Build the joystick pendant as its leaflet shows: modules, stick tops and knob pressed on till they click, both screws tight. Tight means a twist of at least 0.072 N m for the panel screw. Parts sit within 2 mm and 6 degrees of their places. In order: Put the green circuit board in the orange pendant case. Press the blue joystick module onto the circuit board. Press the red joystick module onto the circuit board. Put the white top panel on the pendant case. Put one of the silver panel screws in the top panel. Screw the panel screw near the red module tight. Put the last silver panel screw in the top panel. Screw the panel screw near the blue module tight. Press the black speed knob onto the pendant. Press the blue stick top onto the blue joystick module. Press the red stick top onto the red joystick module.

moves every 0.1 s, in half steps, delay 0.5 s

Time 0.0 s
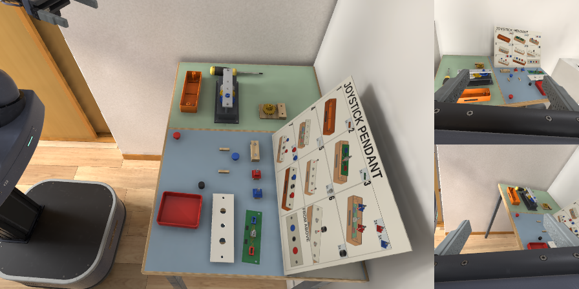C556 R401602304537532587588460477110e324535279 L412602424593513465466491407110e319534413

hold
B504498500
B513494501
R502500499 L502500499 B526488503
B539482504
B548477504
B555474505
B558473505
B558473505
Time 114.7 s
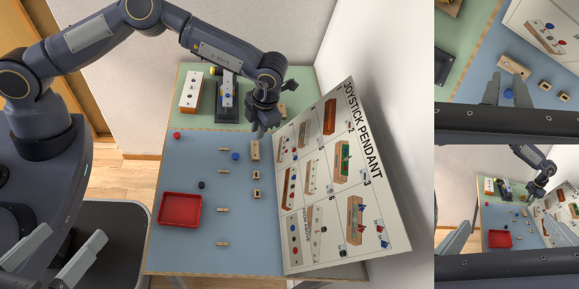C556 R450602281534532588589460480110e373535254 L532663374500600500544500410018e460586400

L499546503
L498550501
L498544501
L496532501
L499518503
hold
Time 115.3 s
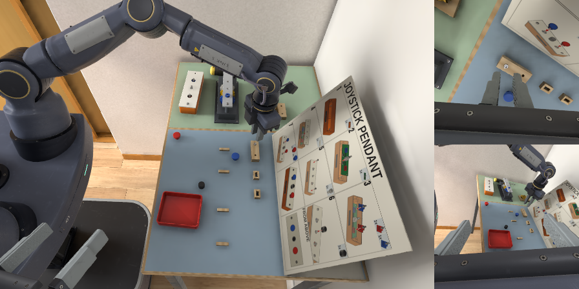C556 R450602281534532588589460480110e373535254 L532669374500600500544500410018e461589400

hold
hold
L498498501500502500482
hold
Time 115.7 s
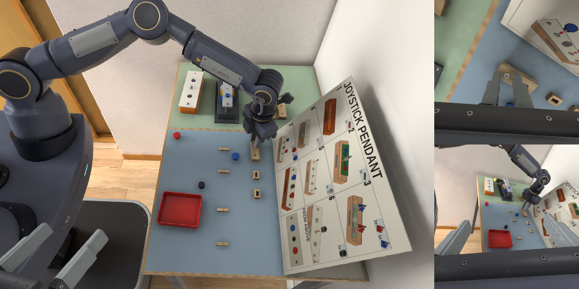C556 R450602281534532588589460480110e373535254 L532677374500600500544500410018e462593400

hold
hold
hold
hold
hold
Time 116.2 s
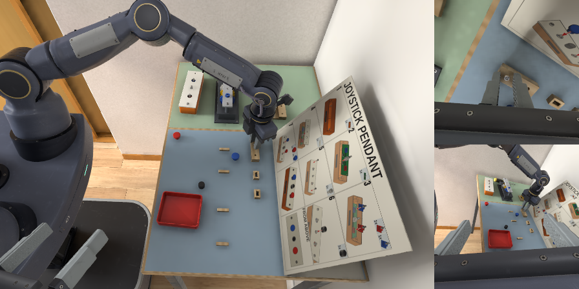C556 R450602281534532588589460480110e373535254 L532677374500600500543500410018e462593400

hold
L497492499
L498482501
L494466507
L489452515
L479438530
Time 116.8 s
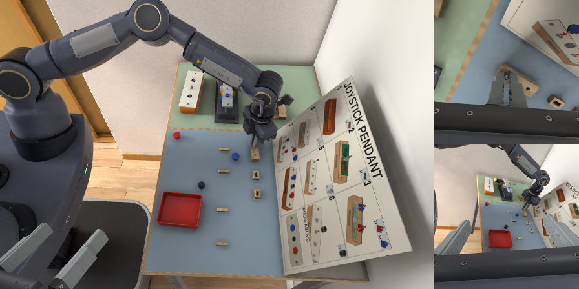C556 R450602281534532588589460480110e373535254 L532677374500600500543500410007e462593400

L471434541
L461430558
L455436567
L450444576
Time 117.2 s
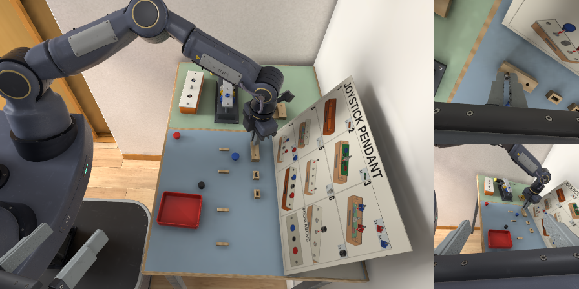C556 R450602281534532588589460480110e373535254 L531672375500600500543500410007e461589402

L448458574
L446470581
L444482587
L440492588
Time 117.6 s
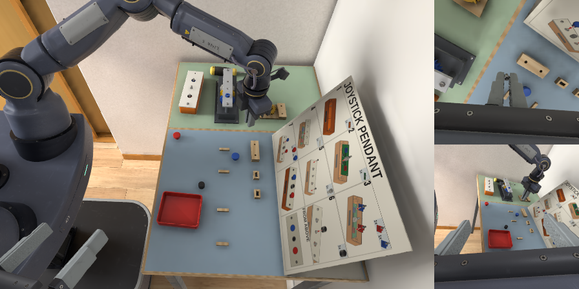C556 R450602281534532588589460480110e373535254 L524658386501600500543500410007e452578411

L440496588
L439498591
L439500595
L441506590
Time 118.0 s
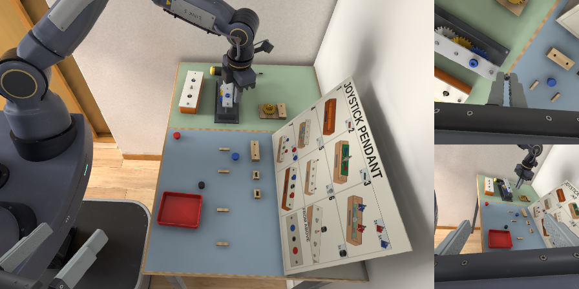C556 R450602281534532588589460480110e373535254 L513652402500600500543500410007e441570422

L442514587
L444526582
L446536581
L450540574
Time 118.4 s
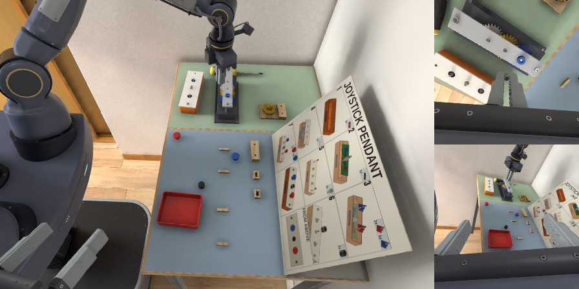C556 R450602281534532588589460480110e373535254 L501652421500600500543500410007e428565430

L457540564
L466538550
L476530533
L487520516
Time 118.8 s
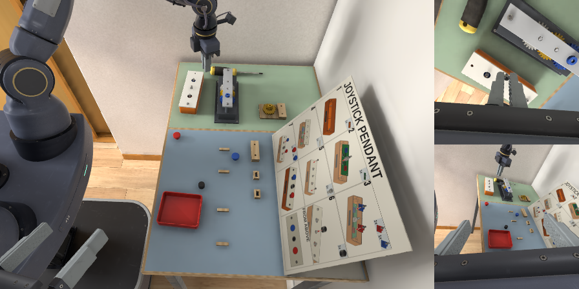C556 R450602281534532588589460480110e373535254 L489657438500600500543500410007e419564436

L494510507
hold
hold
hold
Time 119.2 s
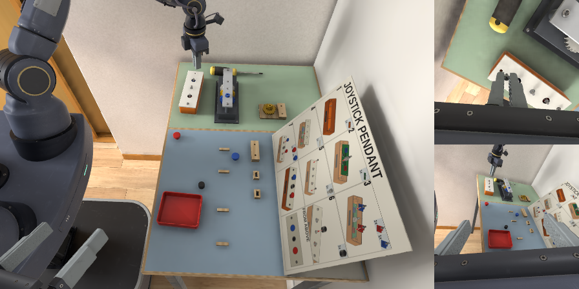C556 R450602282534532588589460480110e373535254 L482665449500600500543500410007e416566440

hold
hold
hold
L496502495
L493508494500498500500
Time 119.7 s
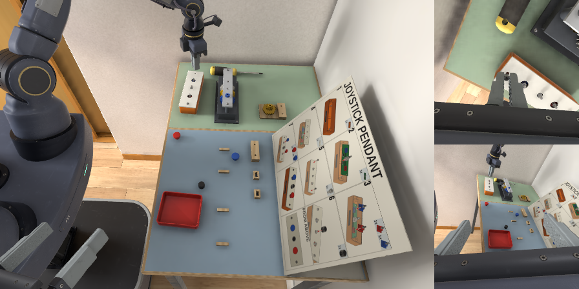C556 R450602282534532588589460480110e373535254 L482666450500600500543500410007e416567440

L493514494
L494516496
L497514497
L497508499
L499502498
L500500500
L500502500
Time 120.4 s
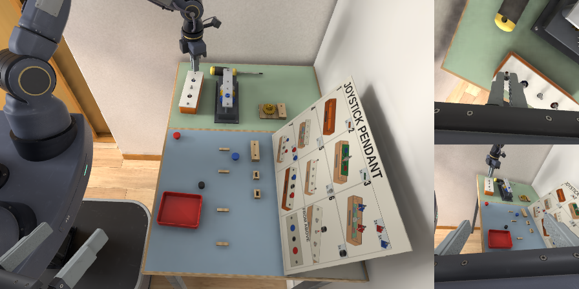C556 R450602282534532588589460480110e373535254 L481668449500600500544500410007e416568441

L499504498
L499504498
L499504498
L497502499
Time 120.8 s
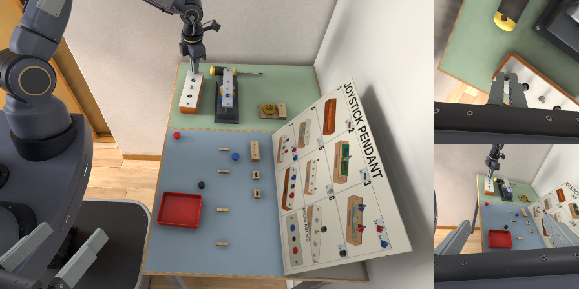C556 R450602282534532588589460480110e373535254 L481670449500600500544500410007e416568441

hold
hold
L497502499500546500500
L497502499500590500500
